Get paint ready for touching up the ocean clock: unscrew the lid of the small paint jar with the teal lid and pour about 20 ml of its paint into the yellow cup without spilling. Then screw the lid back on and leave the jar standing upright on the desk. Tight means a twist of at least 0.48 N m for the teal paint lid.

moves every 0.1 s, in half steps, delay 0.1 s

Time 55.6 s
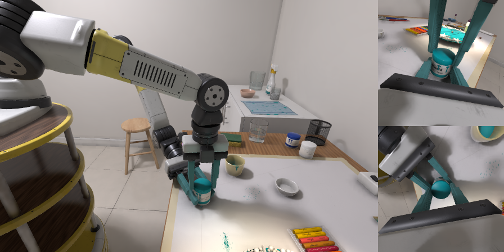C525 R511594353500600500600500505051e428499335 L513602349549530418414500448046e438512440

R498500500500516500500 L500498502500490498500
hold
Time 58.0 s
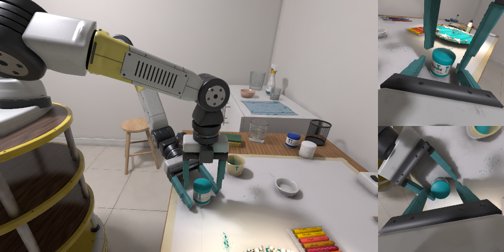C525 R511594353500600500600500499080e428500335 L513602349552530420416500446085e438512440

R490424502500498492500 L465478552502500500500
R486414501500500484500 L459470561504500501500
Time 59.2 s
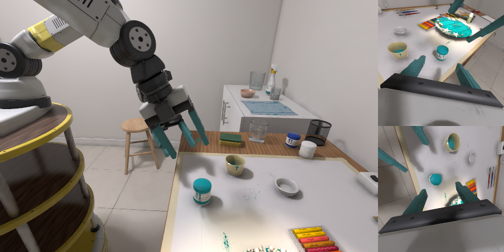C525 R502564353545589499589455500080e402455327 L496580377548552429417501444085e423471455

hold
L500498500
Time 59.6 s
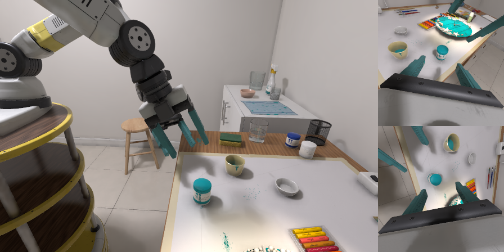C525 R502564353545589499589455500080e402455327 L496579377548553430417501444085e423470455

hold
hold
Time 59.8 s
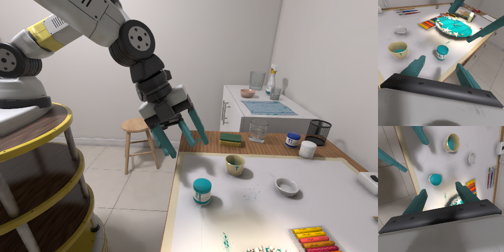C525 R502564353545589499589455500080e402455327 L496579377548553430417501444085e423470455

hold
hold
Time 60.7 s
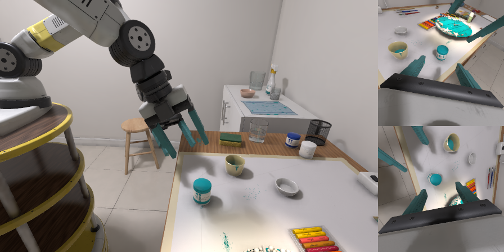C525 R502564353545589499589455500080e402455327 L496579377548553430417501444085e423470455

done
